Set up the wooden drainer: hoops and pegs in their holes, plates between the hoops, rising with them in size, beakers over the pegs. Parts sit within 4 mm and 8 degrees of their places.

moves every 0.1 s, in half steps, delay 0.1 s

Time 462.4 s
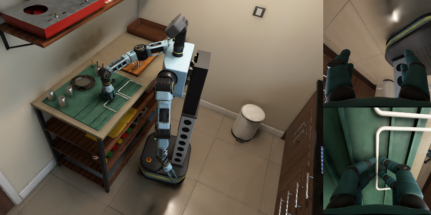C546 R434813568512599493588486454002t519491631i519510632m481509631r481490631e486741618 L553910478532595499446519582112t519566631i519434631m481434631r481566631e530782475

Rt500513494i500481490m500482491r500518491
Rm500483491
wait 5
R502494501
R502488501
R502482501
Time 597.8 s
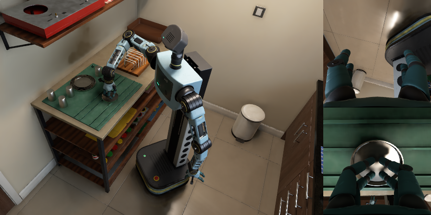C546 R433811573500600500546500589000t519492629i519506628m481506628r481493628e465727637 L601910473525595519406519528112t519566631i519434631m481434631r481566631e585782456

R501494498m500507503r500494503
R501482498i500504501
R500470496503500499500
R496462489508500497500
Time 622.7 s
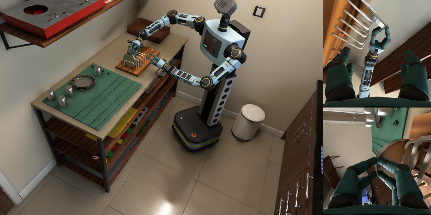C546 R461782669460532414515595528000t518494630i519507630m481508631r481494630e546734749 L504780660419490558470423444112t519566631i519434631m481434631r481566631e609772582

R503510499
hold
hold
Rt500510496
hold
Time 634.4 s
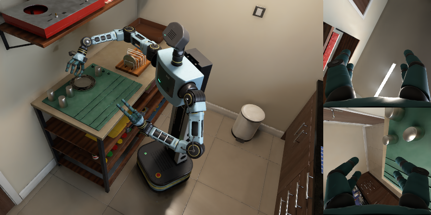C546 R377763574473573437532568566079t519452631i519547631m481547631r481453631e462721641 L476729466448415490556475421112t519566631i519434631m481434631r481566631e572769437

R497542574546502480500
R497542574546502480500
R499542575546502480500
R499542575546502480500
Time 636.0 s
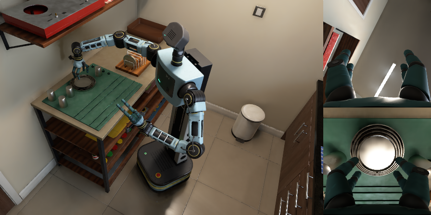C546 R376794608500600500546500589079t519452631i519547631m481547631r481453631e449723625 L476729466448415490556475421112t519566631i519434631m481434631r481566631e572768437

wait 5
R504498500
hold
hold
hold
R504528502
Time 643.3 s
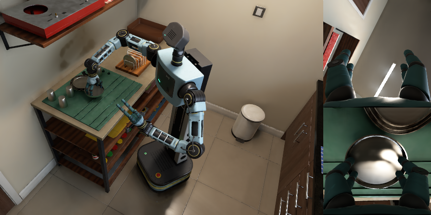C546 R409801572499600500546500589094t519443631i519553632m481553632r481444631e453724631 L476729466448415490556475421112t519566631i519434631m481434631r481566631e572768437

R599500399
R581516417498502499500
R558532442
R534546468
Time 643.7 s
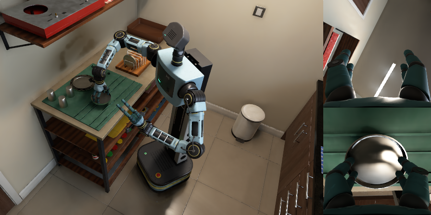C546 R423804557500600500547500588094t519443631i519553632m481553632r481444631e449725626 L476729466448415490556475421112t519566631i519434631m481434631r481566631e572768437

R516548486
R509540495
R504526500
hold
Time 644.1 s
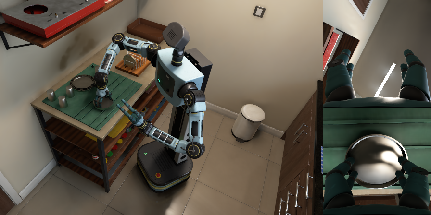C546 R425811556500600500547500588094t519443631i519553632m481553632r481444631e448727623 L476729466448415490556475421112t519566631i519434631m481434631r481566631e572768437

R502504501
hold
hold
hold
hold
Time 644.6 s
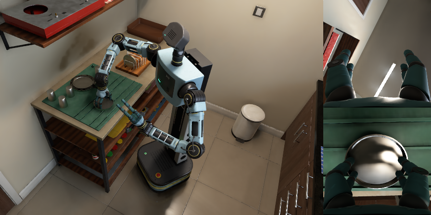C546 R425811556500600500547500588094t519443631i519553632m481553632r481444631e448727623 L476729466448415490556475421112t519566631i519434631m481434631r481566631e572768437

hold
hold
R502500501
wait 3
Rt500512500i500490499m500490499r500512500
hold
Rt500513500i500489500m500489500r500512500
Rt500512500i500488500m500488500r500512500
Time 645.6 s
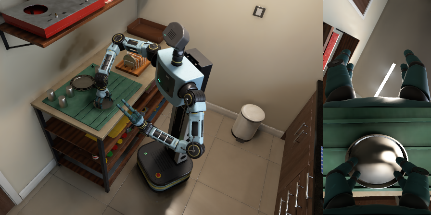C546 R425811556500600500547500588075t519454631i519545631m481545631r481454631e448728623 L476729466448415490556475421112t519566631i519434631m481434631r481566631e572768437

Rt500512500i500488500m500487500r500512500
Rt500512500i500488500m500488500r500512500
Rt500512500i500488500m500488500r500512500
Rt500512500i500488500m500488500r500512500
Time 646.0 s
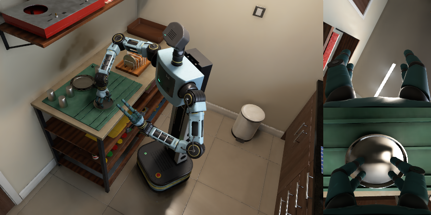C546 R425811556500600500547500588044t519471631i519532631m481530631r481469631e448727623 L476729466448415490556475421112t519566631i519434631m481434631r481566631e572768437

Rt500512500i500488500m500488500r500512500
Rt500512500i500488500m500488500r500512500
Rt500505500i500487500m500489500r500512500
Rt500505500i500494500m500495500r500505500
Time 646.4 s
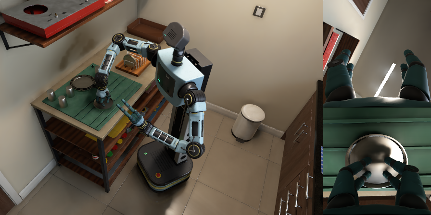C546 R425811556500600500547500588020t519483631i519518631m481516631r481483631e448727623 L476729466448415490556475421112t519566631i519434631m481434631r481566631e572768437

Rt500504500i500494500m500496500r500505500
Rt500505499i500493498m500493498r500507498
Rt500512495i500480492m500480492r500520492
Rt500500501i500498500m500500501r500501500
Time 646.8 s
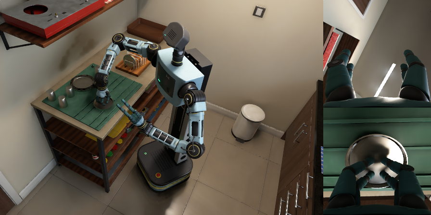C546 R425811556500600500547500588000t519492629i519507628m481506628r481494628e448728623 L476729466448415490556475421112t519566631i519434631m481434631r481566631e572768437

Rt500497502m500505502r500495502
Rt500495502i500507503
R502492501t500496501m500504501
R500480500
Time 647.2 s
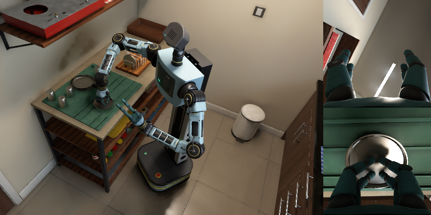C546 R425811556500600500547500588010t519487631i519513631m481513631r481487631e448727623 L476729466448415490556475421112t519566631i519434631m481434631r481566631e572768437

R495468491504500497500
R490460475509498495500
R477460451518498491500t500501500
R463464426529498487500e451488373
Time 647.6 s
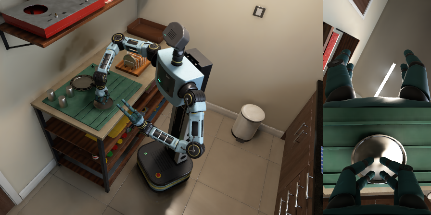C546 R422805551503600506546493588011t519486631i519513631m481513631r481487631e446726619 L476729466448415490556475421112t519566631i519434631m481434631r481566631e572768437

R460474418529500486500
R468486430526500488500
R482494455
hold
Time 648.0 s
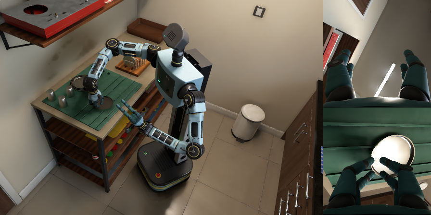C546 R416803541510598519545478586010t519487631i519513631m481513631r481487631e440726599 L476729465448415490556475421112t519566631i519434631m481434631r481566631e572769437

hold
hold
hold
hold
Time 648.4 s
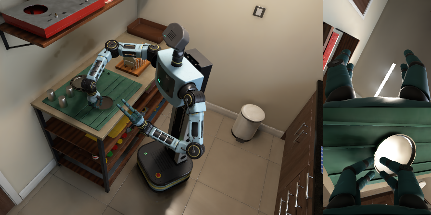C546 R416803541510598519545478586010t519487631i519513631m481513631r481487631e440726597 L476729466448415490556475421112t519566631i519434631m481434631r481566631e572769437

hold
hold
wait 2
R503516504
R503534504503500499500
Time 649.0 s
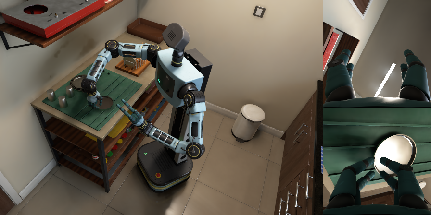C546 R416803541510598519545479586010t519487631i519513631m481513631r481487631e440726597 L476729466448415490556475421112t519566631i519434631m481434631r481566631e572769437

R505544503
R504542502
R504534502
R502524501
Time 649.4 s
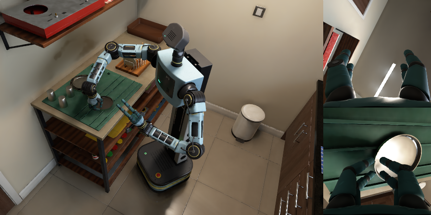C546 R417810541511597520545477586010t519487631i519513631m481513631r481487631e440729596 L476729466448415490556475421112t519566631i519434631m481434631r481566631e572769437

R502514501
hold
hold
hold
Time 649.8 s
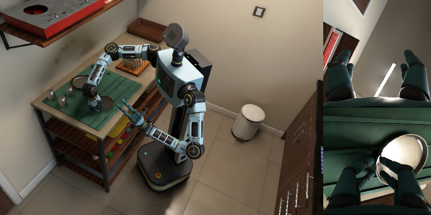C546 R417812541511597520545477586010t519487631i519513631m481514631r481487631e440730595 L476729466448415490556475421112t519566631i519434631m481434631r481566631e572769437

Rt500505500i500496500m500495500r500505500
hold
Rt500505500i500495500m500495500r500505500
Rt500501500i500495500m500494500r500505500
Ri500495500m500493499r500500499
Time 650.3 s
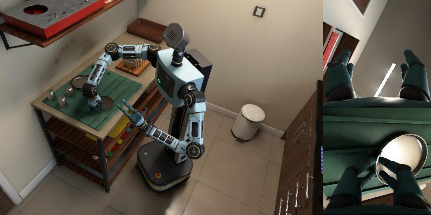C546 R417812541511597520545477586003t519491632i519509631m481512632r481490632e440730595 L476729466448415490556475421112t519566631i519434631m481434631r481566631e572769437

Ri500495500m500492499r500500499
Rt500505498i500496498m500493497r500507497
Rt500511495i500488493m500488494r500516493
Rt500516492i500480488m500482489r500523488
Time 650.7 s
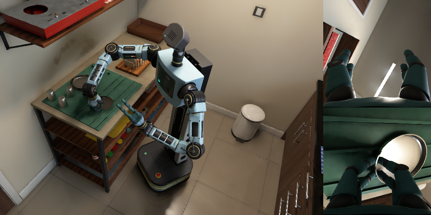C546 R417812541511597520545477586000t519491631i519507631m481508631r481491631e440730595 L476729466448415490556475421112t519566631i519434631m481434631r481566631e572769437

Rt500515492i500479488m500481489r500523488
Rt500514493
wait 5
R504500502495498502500
R504496502492498503500
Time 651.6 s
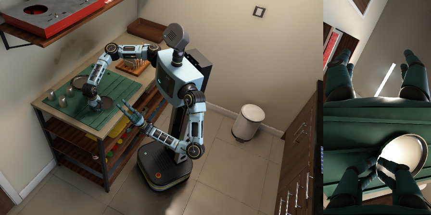C546 R417812541511597520545477586000t519494630i519507630m481507630r481493630e440730595 L476729466448415490556475421112t519566631i519434631m481434631r481566631e572769437

R503492504489500504500
R503488504488500505500
R503482504483500507500
R503476504479500510500
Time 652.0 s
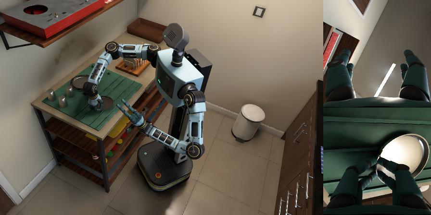C546 R417811541507599514545485588000t519494630i519507630m481507630r481494631e440729600 L476729466448415490556475421112t519566631i519434631m481434631r481566631e572769437

R503468504473500514500
R503462504468500515500
R503458504464500518500
R504456504462500519500
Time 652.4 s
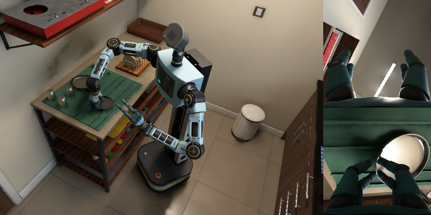C546 R417806541500600500546500589000t519494630i519507630m481507630r481494631e443726611 L476729466448415490556475421112t519566631i519434631m481434631r481566631e572769437

R503456504459500520500
R503456504456500521500i500478487m500482490
R504458504456500521500
R504460504458500522500
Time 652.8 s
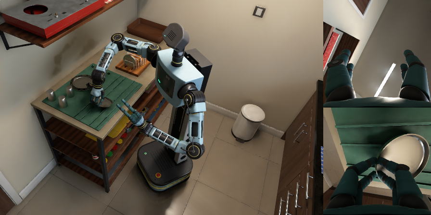C546 R417799541488597477545526586000t519494630i519507630m481507630r481494631e449725625 L476729466448415490556475421112t519566631i519434631m481434631r481566631e572769437

R504462504458500522500
R503464504458498522500
R504468504457498519500
R503470504457498519500
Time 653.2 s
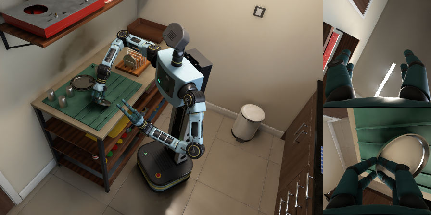C546 R417792541475584452539554575000t519494630i519507630m481507630r481494631e458726636 L476729466448415490556475421112t519566631i519434631m481434631r481566631e572769437

R503472504459500520500
R504474502459500520500
R504472502458500522500
R505468503459500520500
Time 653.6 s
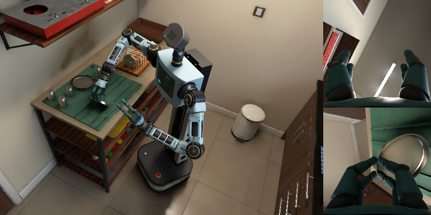C546 R416787541466567435531574560000t519494630i519507630m481507630r481494631e466726643 L476729466448415490556475421112t519566631i519434631m481434631r481566631e572769437

R505460503462500519500
R505448503466500519500
R506424501476498513500
R504404500
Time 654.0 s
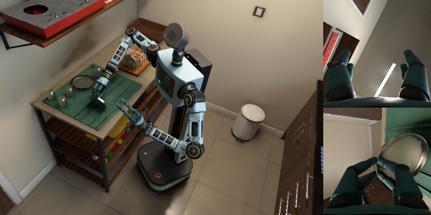C546 R417780542460551424523586545000t519494630i519507630m481507630r481494631e472725648 L476729466448415490556475421112t519566631i519434631m481434631r481566631e572769437

R503402499494500504500
R503418499
R504448500
hold
